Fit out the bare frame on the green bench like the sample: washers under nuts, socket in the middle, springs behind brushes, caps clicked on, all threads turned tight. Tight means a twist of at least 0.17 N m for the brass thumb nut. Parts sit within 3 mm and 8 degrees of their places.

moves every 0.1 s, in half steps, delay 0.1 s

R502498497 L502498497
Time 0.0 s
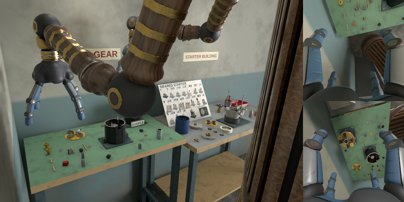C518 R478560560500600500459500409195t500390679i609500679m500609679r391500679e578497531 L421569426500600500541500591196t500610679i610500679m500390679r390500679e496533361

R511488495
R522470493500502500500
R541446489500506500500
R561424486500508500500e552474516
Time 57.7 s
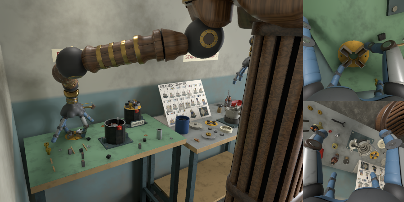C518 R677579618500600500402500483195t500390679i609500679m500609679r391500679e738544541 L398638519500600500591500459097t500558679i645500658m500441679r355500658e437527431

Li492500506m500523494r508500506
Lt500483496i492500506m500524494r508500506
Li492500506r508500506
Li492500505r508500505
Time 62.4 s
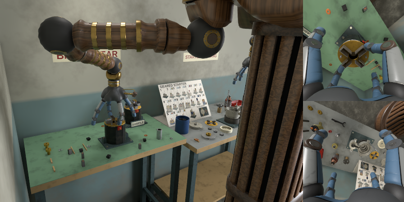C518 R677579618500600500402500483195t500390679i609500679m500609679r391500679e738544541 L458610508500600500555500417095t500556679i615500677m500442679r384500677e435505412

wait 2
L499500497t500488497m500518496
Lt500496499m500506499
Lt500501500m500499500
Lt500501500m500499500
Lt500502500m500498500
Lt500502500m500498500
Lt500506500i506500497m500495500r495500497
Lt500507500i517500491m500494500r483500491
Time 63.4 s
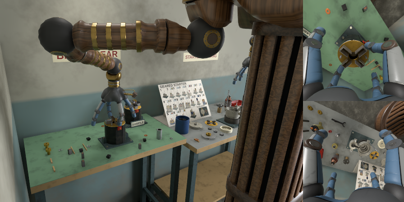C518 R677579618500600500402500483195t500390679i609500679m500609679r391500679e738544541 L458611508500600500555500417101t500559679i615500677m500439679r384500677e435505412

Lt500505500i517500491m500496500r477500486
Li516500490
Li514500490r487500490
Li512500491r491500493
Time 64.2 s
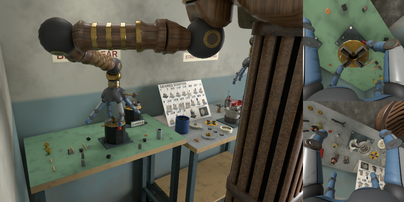C518 R677579618500600500402500483195t500390679i609500679m500609679r391500679e738544541 L458611508500600500555500417112t500565679i642500662m500434679r356500659e435505412

L502480497t500492500m500508500e499484502
Re498502503 L510462492500504500500t500488500m500512500e500472500
L536458486498522499500t500488500m500512500e501470503
L562464480495544497500t500488500m500512500e500470514
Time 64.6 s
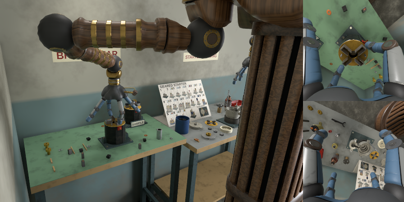C518 R677579618500600500402500483195t500390679i609500679m500609679r391500679e738544541 L458607507500600500554500416098t500558679i641500662m500441679r358500661e435502412

L571472478491562496500t500488496m500512498e498474528
L573480478490572493500t500488491m500512493e498478535
L573488478490576490500t500489489m500511490e497484537
L572494476491576489500t500489488m500511486e500492543
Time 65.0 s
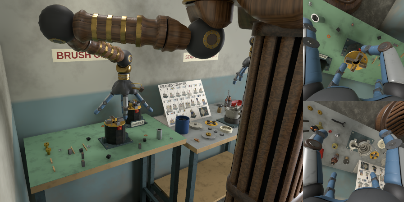C518 R677579618500600500402500483195t500390679i609500679m500609679r391500679e738545541 L473601503501600494514494401068t500543675i640500662m500455676r358500661e435496416

L573502475491574489500t500489492m500511490e498502545
L573506475490574486500m500511495e497506547
L572512476491576484500m500510499e498512549
L569520477492576483500t500498500m500506500e500520553
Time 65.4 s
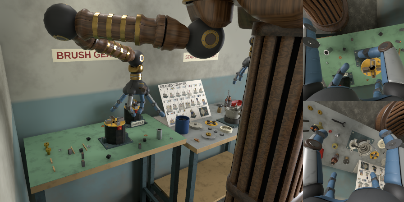C518 R677579618500600500402500483195t500390679i609500679m500609679r391500679e738545541 L489600498504599486457489410041t500529663i640500662m500469663r358500661e435495425

L566530477492574483500t500498500m500504499e500530556
L560540480494572481500t500503501e504538558
Re498502503 L547552484494564481500t500499498i504500497m500507496r498500498e504544551
L533560487496552485500t500497500i506500495m500501500r496500496e505546542
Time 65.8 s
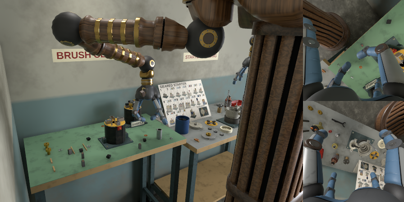C518 R677579618500600500402500483195t500390679i609500679m500609679r391500679e738544541 L504607493506597477414493449032t500527663i640500662m500476663r358500661e435501436

L517556492500532490500t500496498i505500496m500503498r497500497
L506544495501512496500t500495498i499500501m500505497r499500499
L501528496t500499500i501500499m500498501r495500496
L499514497r495500496
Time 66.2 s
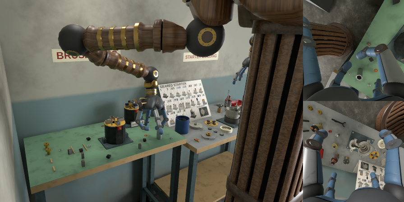C518 R677579618500600500402500483195t500390679i609500679m500609679r391500679e738544541 L508619492507596473404500473025t500524662i645500659m500480661r359500662e436510442

L501506498500500500500
Lt500500501i502500498r496500497
hold
hold
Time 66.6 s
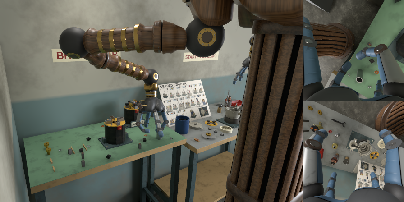C518 R677579618500600500402500483195t500390679i609500679m500609679r391500679e738544541 L509621492507596473404500474028t500524662i644500659m500477662r355500658e436511443

L499518497i503500497
L499540497
L498554499
L497556498
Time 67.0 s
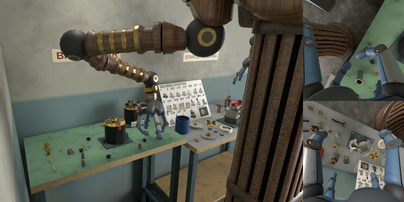C518 R677579618500600500402500483195t500390679i609500679m500609679r391500679e738544541 L509625492507596473404500473028t500524663i644500660m500477662r355500658e436514443

L499542497
L499524497
L495510494
L488502489r498500499
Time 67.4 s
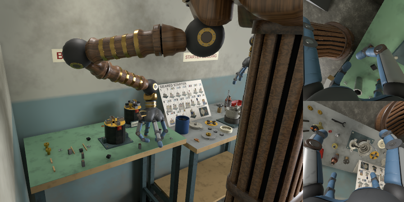C518 R677579618500600500402500483195t500390679i609500679m500609679r391500679e738544541 L508634492507596473404500474028t500524663i644500660m500477662r355500658e438521444

L480500484
L476496481r498500498
L485486487r500501500e495480489
L496478495r501500501
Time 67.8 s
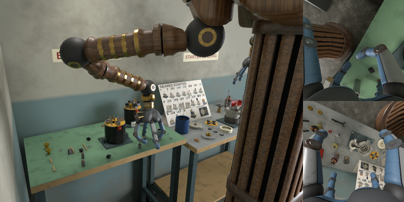C518 R677579618500600500402500483195t500390679i609500679m500609679r391500679e738544541 L505634489507596474404500474028t500524663i644500660m500477662r353500657e437519440

L501478498
L501486498
L499494497
hold
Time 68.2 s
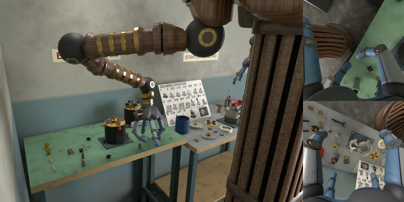C518 R677579618500600500402500483195t500390679i609500679m500609679r391500679e738544541 L504631489507596473404500473028t500524663i644500660m500477662r354500657e436516439

hold
hold
L498482506502498501500
L495466518503492502500
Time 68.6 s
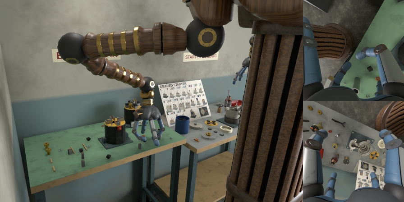C518 R677579618500600500402500483195t500390679i609500679m500609679r391500679e738544541 L504630489507596473404500473028t500524663i644500660m500477662r354500657e436516439

L485468543509474508500
L477478569514454515500
L471486592519438518500e502510511
L469494602525430517500e505522513
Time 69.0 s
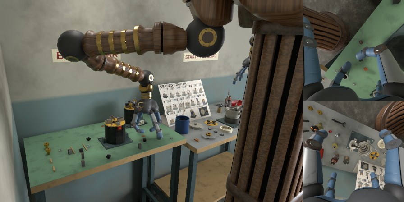C518 R677579618500600500402500483195t500390679i609500679m500609679r391500679e738544541 L500624501505598482414495450028t500524663i644500660m500477662r354500657e436514439

L473504596523436513500e505532513
L477514579520448509500e507538512
L485524550514468505500e508536510
L490528525508488503500e506526509
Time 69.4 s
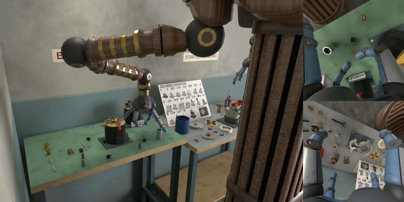C518 R677579618500600500402500483195t500390679i609500679m500609679r391500679e738544541 L495626522500600498444499417028t500524663i644500660m500477662r354500657e437519443

L495524507
L500514500
L501506498
L499502497
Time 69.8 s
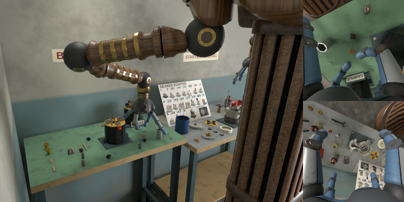C518 R677579618500600500402500483195t500390679i609500679m500609679r391500679e738544541 L494630524500600500446500416028t500524663i644500660m500477662r354500657e438523444

hold
hold
L502516497
L504536498500498500500
L506550499
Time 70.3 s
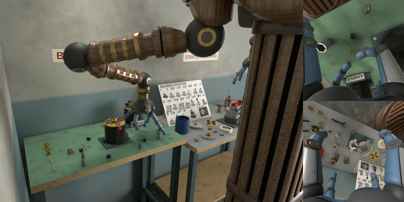C518 R677579618500600500402500483195t500390679i609500679m500609679r391500679e738544541 L494632524500600500446500416028t500524663i644500660m500477662r354500657e438524444

L504554501
L504542498
L501524498t500497500i502500498m500502500
L499510497t500495500m500504500
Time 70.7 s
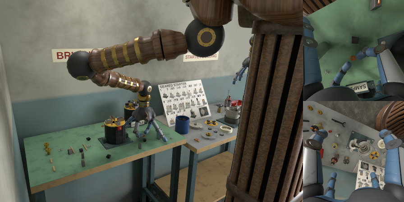C518 R677579618500600500402500483195t500390679i609500679m500609679r391500679e738544541 L495642524500600500447500415028t500524663i644500660m500477662r354500657e440532445

Lt500495500m500505500
Lt500495500m500504500
Lt500495500m500504500
Lt500495500m500504500
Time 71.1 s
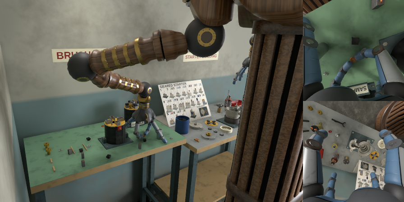C518 R677579618500600500402500483195t500390679i609500679m500609679r391500679e738544541 L495644524500600500447500415018t500518663i643500661m500481662r354500657e440533445

Lt500496501m500504501
Lt500500499m500501499
Lt500498497i501500499m500504496r504500504
Li496500503m500505495r508500506
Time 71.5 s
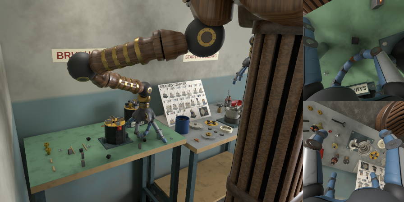C518 R677579618500600500402500483195t500390679i609500679m500609679r391500679e738544541 L495643524500600500447500415013t500515664i643500661m500483664r354500657e440533445

Lt500496498i494500505m500505497
Li494500505r508500506
Li495500504r508500506
Li495500504
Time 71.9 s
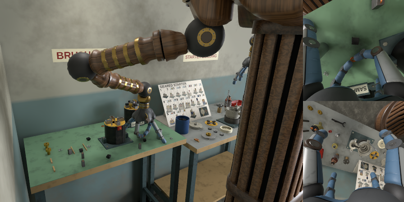C518 R677579618500600500402500483195t500390679i609500679m500609679r391500679e738544541 L495644524500600500447500415013t500515663i638500664m500483663r361500663e440533445

Lr508500505
Li495500504r508500505
L499494497e499494504
L499482497r508500505e496484502
L499460497501498498500r508500505e492474497
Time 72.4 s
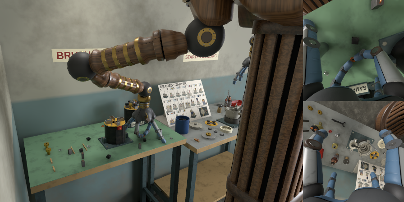C518 R677579618500600500402500483195t500390679i609500679m500609679r391500679e738544541 L495643524500600500447500415013t500515663i636500666m500482663r367500667e440532445

L496438495501496498500r507500504
L486414488504490498500r506500504
L476400479506484499500
L458400466508480498500e485440427
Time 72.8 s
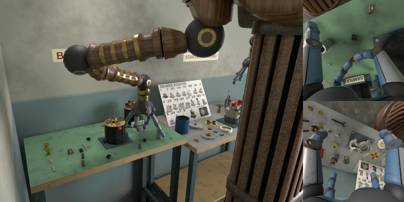C518 R677579618500600500402500483195t500390679i609500679m500609679r391500679e738544541 L494630523501600502450502413013t500515663i632500669m500482663r376500672e438525441

L443408459507480497500
L428424449508480496500
L417442441508480496500
L410464434508480496500e513468375
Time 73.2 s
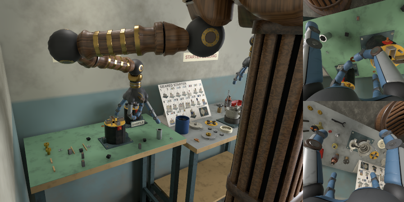C518 R677579618500600500402500483195t500390679i609500679m500609679r391500679e738544541 L482610515501600507464507407013t500515663i632500669m500482663r378500674e435512421

L406482431505480496500e519476384
L412500437505484496500e522488404
L424512448504488498500
L450518463503492499500
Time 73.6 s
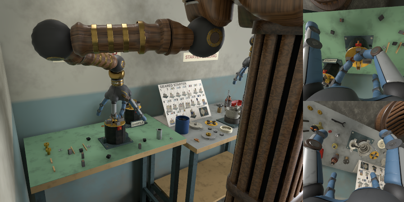C518 R677579618500600500402500483195t500390679i609500679m500609679r391500679e738545541 L463606502503599513477513404013t500515663i632500669m500482663r378500674e439507395

L473522479
L490518490
L498512496
hold
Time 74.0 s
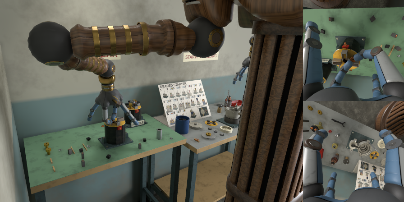C518 R677579618500600500402500483195t500390679i609500679m500609679r391500679e738544541 L455610497503599514481514403013t500515663i632500669m500482663r378500674e441509388

hold
hold
L501500498
hold
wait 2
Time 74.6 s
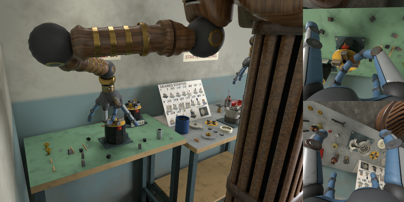C518 R677579618500600500402500483195t500390679i609500679m500609679r391500679e738544541 L455611497503599514481514403013t500515663i632500669m500482663r378500674e441510388

hold
L501502498
L502506501499502502500
L502508501
L501508498
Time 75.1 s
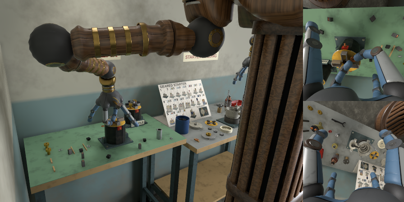C518 R677579618500600500402500483195t500390679i609500679m500609679r391500679e738544541 L456612497503599513480514403013t500515663i632500669m500482663r378500674e441510389

hold
hold
hold
Lt500499499m500503498r501500500
Lt500500499i501500500m501500500r500499500
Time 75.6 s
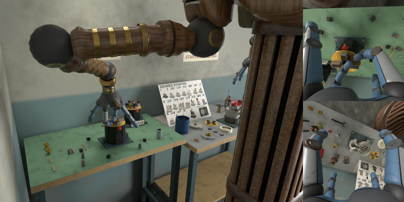C518 R677579618500600500402500483195t500390679i609500679m500609679r391500679e738544541 L456613497503599513480514403013t500515663i632500669m500483663r378500674e441511389

L499500497t500501500m500499500r499500500
Lt500502500m500498500r499500500
Lm500497500
Li499500501
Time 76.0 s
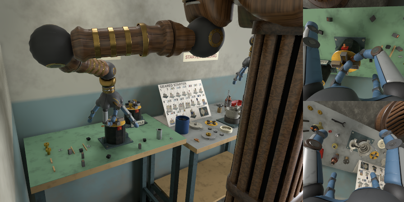C518 R677579618500600500402500483195t500390679i609500679m500609679r391500679e738544541 L456613497503599513480514403014t500516663i632500669m500482662r377500674e441511389

Lt500501500
Li499500501
L501500496
Lm500498501
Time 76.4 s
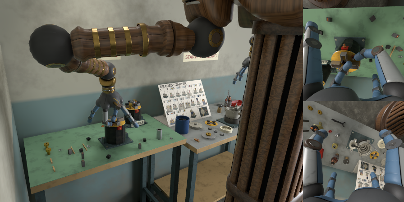C518 R677579618500600500402500483195t500390679i609500679m500609679r391500679e738544541 L455613497502599513480513403017t500517663i631500669m500481662r377500674e441511389

hold
Lm500499501
hold
hold
L496484502t500506500i504500497m500493501r494500496
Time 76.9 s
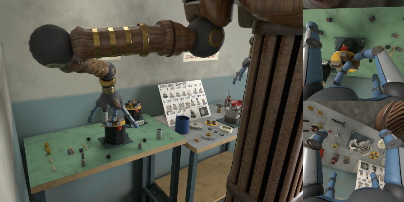C518 R677579618500600500402500483195t500390679i609500679m500609679r391500679e738544541 L455613497502599513480514403018t500517663i631500670m500480662r377500674e441511389

L485470507499506502500i508500494m500492501r486500491
L469470517494528505500i510500492m500496500r484500490
L451480529490550508500i509500493m500501500r484500489e479458566
L442492535486568510500i508500493r490500492
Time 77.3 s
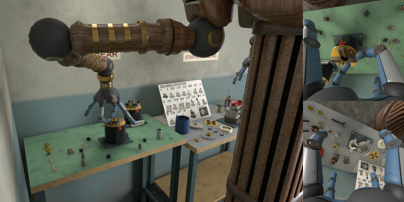C518 R677578618500600500402500483195t500390679i609500679m500609679r391500679e738544541 L451608500502599510466510407030t500523663i638500665m500474663r363500665e440507392

L441498537482578509500i505500496r494500494
L442500535480580508500i505500496r496500496
L443502534479580505500i505500496e488480589
L441506533479582503500r497500497e492484589
